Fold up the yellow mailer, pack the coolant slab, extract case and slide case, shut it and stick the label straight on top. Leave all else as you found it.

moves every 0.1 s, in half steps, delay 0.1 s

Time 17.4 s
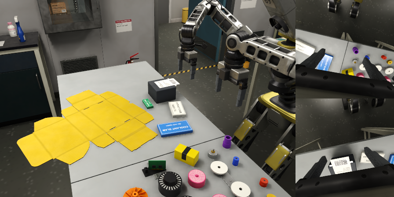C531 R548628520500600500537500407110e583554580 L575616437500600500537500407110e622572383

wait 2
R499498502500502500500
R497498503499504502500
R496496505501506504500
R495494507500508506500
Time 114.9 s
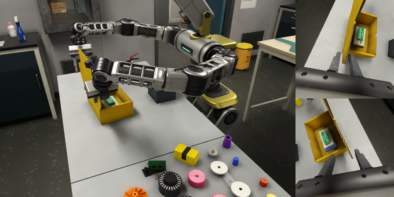C531 R418620517514581444403502477054e469584588 L451620446475581553589498546025e537587417

R500500500500500500461
R500500500
hold
hold
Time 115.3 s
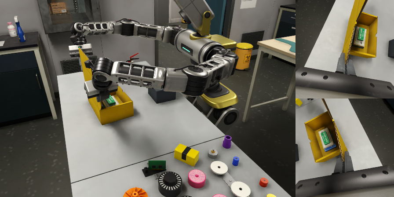C531 R418619517515581444403502477002e469584588 L451620446474581553589498546002e536587417

hold
hold
R504500501500514500500 L505498504500486500500e519490488
R510500502500528500500 L510498508500470500500
R514500503500534500500 L513498511500464500500
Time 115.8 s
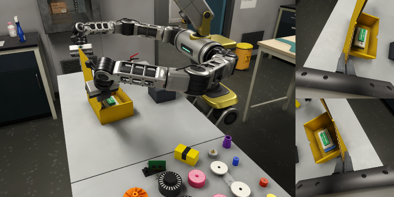C531 R419619517511581443401502484002e470584590 L452620447470581550585498553002e538586416

R515500501500534500500 L512498513500464500500
R515500499500532500500e513480539 L510498512500464500500
R516500497501532498500 L511498510501464498500
R514500497501532498500 L511498510501464498500
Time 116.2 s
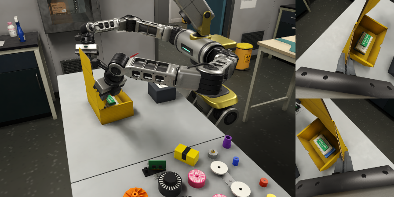C531 R423619517494581442401501513002e473580603 L455619449456581538565499576002e548583410

R514500497500532500500 L510500512500464500500
R514500497500532500500 L508500514500464500500
R514500497501532498500 L506498513501464498500
R513500494501532498500 L505498515501462498500
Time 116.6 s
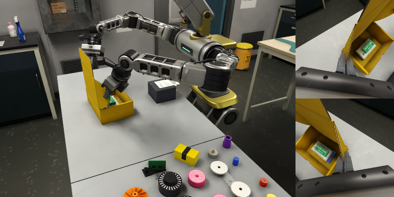C531 R426619516479581446407501537002e476576607 L457619452448581525541499591002e552579409

R513500494500532500500 L505500515500462500500
R513500494500532500500 L505500517500464500500e491474512
R513500494500530500500 L503498516501464498500e488470515
R513502494499530502500 L503500516500464500500
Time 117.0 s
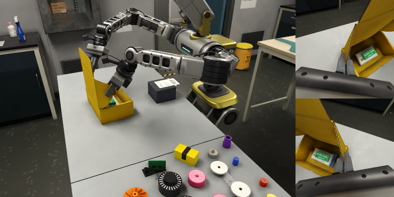C531 R428619515468581451417501556002e477572607 L458619455443581511517499598002e551575411

R514502492499532504500 L503500516500464500500
R514502492499532504500e507470481 L502500518499464502500
R514504492496530505500e506470479 L500502517499464502500
R514506492495530509500 L502504518501464504500
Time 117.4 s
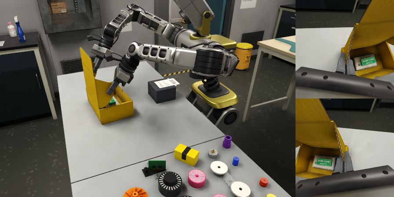C531 R431620513455580460433500574002e479566604 L458619459441580493490501599002e547570415

R514508492494530511500 L504504518500466506500
R513510494491526512500 L504506518499466508500
R514512497490524516500 L504508518498468512500
R516516497487522519500 L506510519496472516500
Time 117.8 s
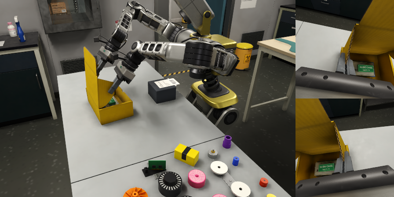C531 R435621512439572467453500588002e479562598 L459621463437573472461501592002e538565423

R515518499485518522500 L509514516495476519500e471492532
R514520503486510527500 L512518515494484523500
R511524504485504529500e487522500 L514520514491492524500
R511524506485502529500 L515522512489496526500
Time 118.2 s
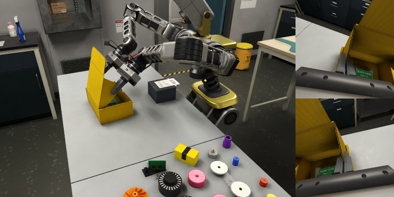C531 R438624512426558467460502592002e478564597 L461624466430559460450498586002e533565428

R511524506485500529500 L514522509486498527500
R507522505489500524500 L511520506487500523500
R510520497492500516500e489514477 L507516505491502518500
R517522487492498510500e512438419 L505514504493502514500
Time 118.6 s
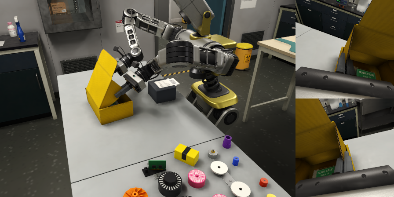C531 R440629513416538462460504592002e474571595 L464628467420539454449496586002e526570433

R509514499494500511520e542386379 L504512506493500512500
R502508505500498506500e541416417 L502508505495502507500
R495502507e520468473
hold
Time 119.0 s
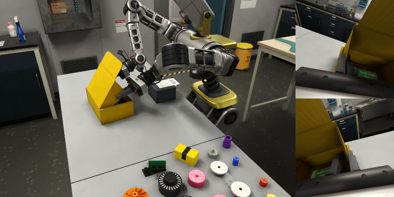C531 R441630513414531461460505592022e480556578 L464630468418532453449496586002e523572435

R503500503504498495500
R520498514514494480500e513482547
R537496528521492465508e523472583
R536490541522490457500e536472600
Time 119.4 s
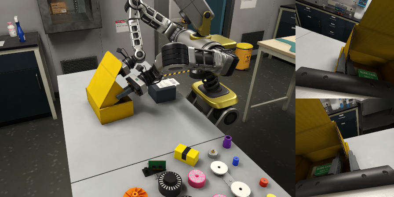C531 R445630517421547461457502590030e483552588 L464630468418532453450496586002e523572435

R523486547520490456510e543476603
R504474548517484464500e548482596
R491466543517478472500e548486579
R486460533517472483500e538494559 L500502500500500500500
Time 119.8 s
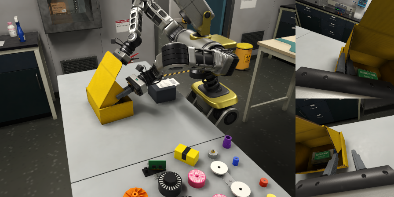C531 R447624527442572462448503585040e493548608 L464630468417532453450497586002e523572435

R482458525521466490500e523506547
R480456520523462496500e505524540
R482452515525458496512e489540536
R490450505526454499500e479540518
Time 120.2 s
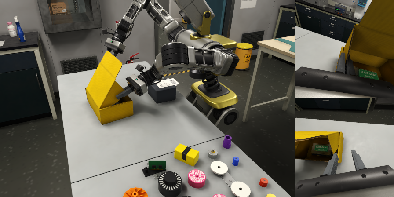C531 R443615531455579459429495570040e496550616 L464630468417532453450497586002e523572435

R497450490525452503500e475530497
R501450479524452504500e473516480
R503448474524452504500e476500466
R505448470521454506500e483486458
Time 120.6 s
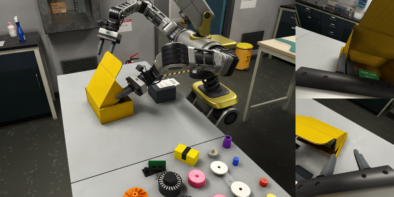C531 R443604529468586461409484539052e491557617 L464630468417531453450497586002e523572435

R505450468521454508500
R506454460521454506500
R506458449519456505500
R506468432516456504500
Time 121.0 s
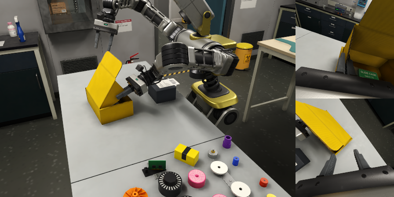C531 R444593521478591466403477502052e487553606 L464630468417531453450497586002e523572435

R508478414512458502500
R510488402513462500500
R512496402511464500500
R512518421508470501500e495508415
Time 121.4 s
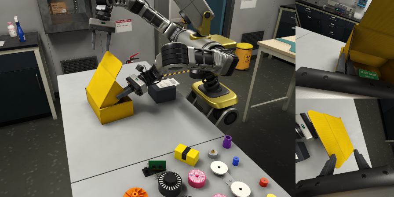C531 R446588499489595471409479466052e483552578 L464630468417531453450497586002e523572435

R511542447506478500500e497512450
R506538472502488501500
R502516490
R500502500500500500500
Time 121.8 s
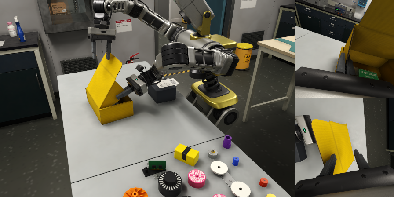C531 R448595491491596472413479455052e482554571 L464630468417531453450497586002e523572435

hold
hold
R508508507
R522520516499498502500
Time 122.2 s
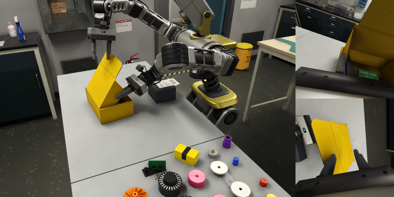C531 R449595492492596472413480456052e482554572 L464630468417531453450497586002e523572435

R525524518499498504500
R520524514498500506500
R515528512498500506500
R511534510499500504500
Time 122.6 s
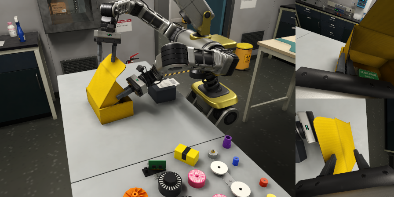C531 R454600494488595470414475456052e482553580 L464630468417530453450496587002e523572436

R506538507499500504500 L499498497
R501540504499498504500
R501540504500498506500
R504542506500500506495
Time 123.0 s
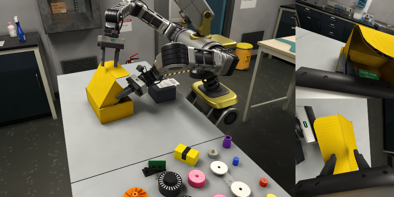C531 R455607495485593468415471456052e481555583 L464630468417531453450497587002e523572435

R501540504498500506500
R492536499498500506500
R489530496501500504500
R489524494501500504500 L498500499503500499520
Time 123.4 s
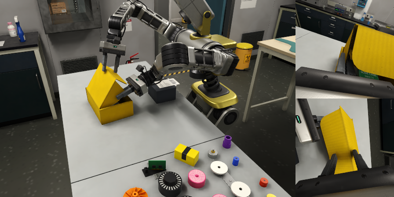C531 R454612495481592466416467456047e480556584 L464630468417531453450497587002e523572435

R491516495 L500500500
R494510498500500500497
hold
hold
